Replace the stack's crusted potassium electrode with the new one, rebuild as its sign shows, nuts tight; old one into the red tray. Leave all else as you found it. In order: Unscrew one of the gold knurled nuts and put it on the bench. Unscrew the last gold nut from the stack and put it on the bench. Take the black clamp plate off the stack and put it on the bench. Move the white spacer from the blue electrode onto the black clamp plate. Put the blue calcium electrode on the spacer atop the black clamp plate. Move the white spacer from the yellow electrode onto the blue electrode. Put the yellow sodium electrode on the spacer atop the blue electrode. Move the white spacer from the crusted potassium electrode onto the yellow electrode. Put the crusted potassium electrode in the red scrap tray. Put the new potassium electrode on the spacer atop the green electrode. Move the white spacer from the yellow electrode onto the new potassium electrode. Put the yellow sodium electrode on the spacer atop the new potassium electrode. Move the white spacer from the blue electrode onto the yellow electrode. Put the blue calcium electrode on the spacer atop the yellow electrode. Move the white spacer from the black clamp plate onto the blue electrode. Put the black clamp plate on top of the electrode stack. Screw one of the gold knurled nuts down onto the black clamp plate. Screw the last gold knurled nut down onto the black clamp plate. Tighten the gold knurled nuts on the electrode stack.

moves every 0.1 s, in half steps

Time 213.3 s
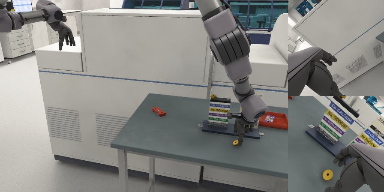C523 R600652488500600500521500598062t514508624i524585625m505585625r489540566l473538559e558541430 L397572588500600500472500404096t515512623i526395624m505394625r484394622l460398603e351529492

R496498512
R495496528499500498500
R493494542
R491496546
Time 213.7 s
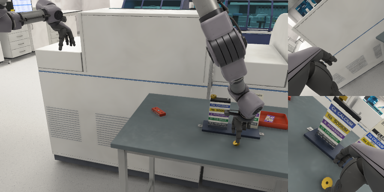C523 R599651494500600500521500598062t514508624i524585625m505585625r489540566l473538559e556542432 L396572588500600500472500404096t515512623i526395624m505394625r484394622l460398603e351529492

R497504534
R504514517
R508514504
R508508501
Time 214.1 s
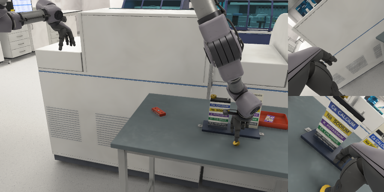C523 R600653497500600500521500598062t514508624i524585625m505585625r489540566l473538559e556544437 L397572588500600500472500404096t515512623i526395624m505394625r484394622l460398603e351529492

hold
R502494499
R498484497
R496478491
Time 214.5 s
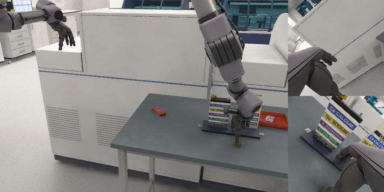C523 R600651497500600500521500598062t514508624i524585625m505585625r489540566l473538559e556544436 L397572588500600500472500404096t515512623i526395624m505394625r484394622l460398603e351529492

R497490475
R501504460
R503510456
R505508462
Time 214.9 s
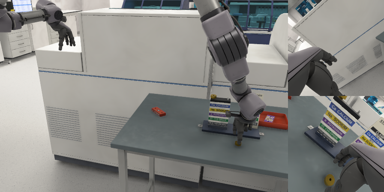C523 R600652489500600500521500598062t514508624i524585625m505585625r489540566l473538559e557542431 L397572588500600500472500404096t515512623i526395624m505394625r484394622l460398603e351529492

R503504480
hold
hold
hold
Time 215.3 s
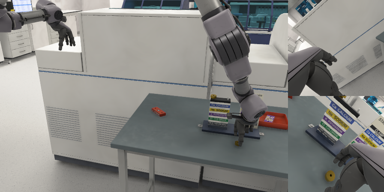C523 R600652487500600500521500598062t514508624i524585625m505585625r489540566l473538559e558541430 L397572588500600500472500404096t515512623i526395624m505394625r484394622l460398603e351529492

R498512501t501503500i500498500m500498500
R497524502t501507500i500495500m500495500
R498526504t500509500i499492500m500492500
R500522503t500511500i499490500m500490500
